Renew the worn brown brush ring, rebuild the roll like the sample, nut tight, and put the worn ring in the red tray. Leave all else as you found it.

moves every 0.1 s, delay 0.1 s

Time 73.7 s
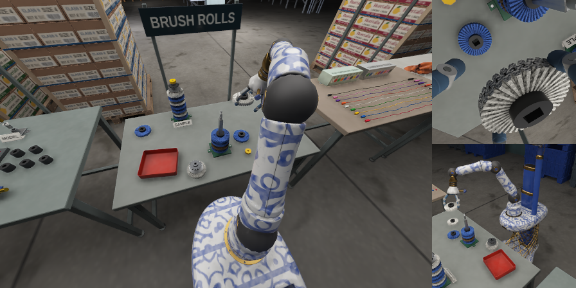C550 R549609408475594522431467564103t500446648i556525646m442525647e541547316 E483550

R520543512500501499500
R510548507500500498500
R505551503500500498500
R501551501499500498500
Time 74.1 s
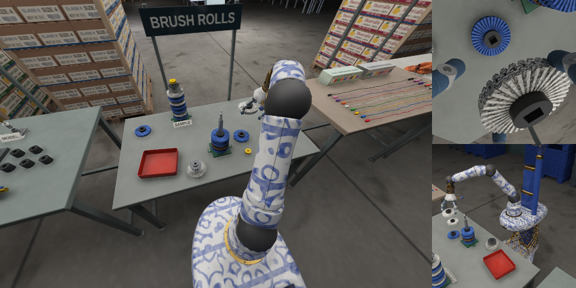C550 R555630412477595521431469565103t500446648i556525646m442525647e544552323 E483550

R500552500
R499552500499501499500
R500550499499501498500
R499550499
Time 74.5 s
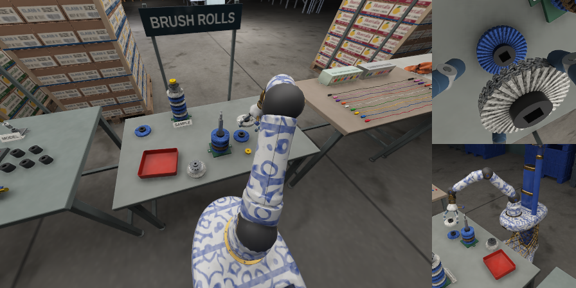C550 R555654412479596519430472566103t500446648i556525646m442525647e545558330 E483550

R499548500500500499500
R500540500500500499500e500515515
R500529499500500499500
R500519499
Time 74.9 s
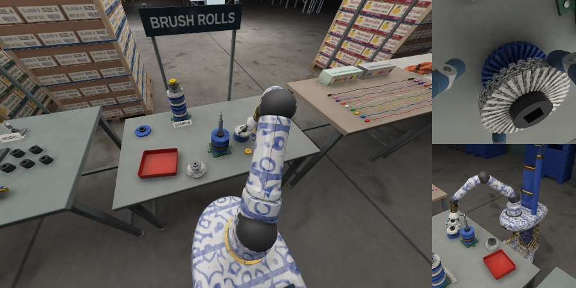C550 R555672412480596519430473566103t500446648i556525646m442525647e546565336 E483550

R501511500
hold
hold
R500500500
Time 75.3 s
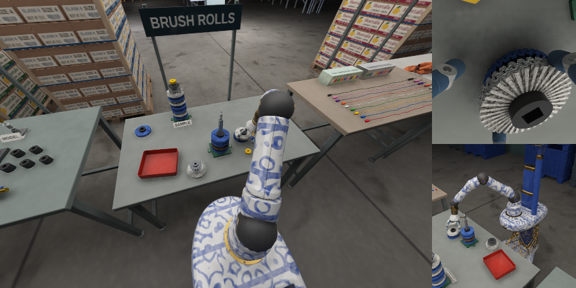C550 R555675412481596519430473566103t500446648i556525646m442525647e547566337 E483550

hold
hold
R500499500499502500500i480495500m520495500
R500498500499503500500t500495500i486499501m514499501
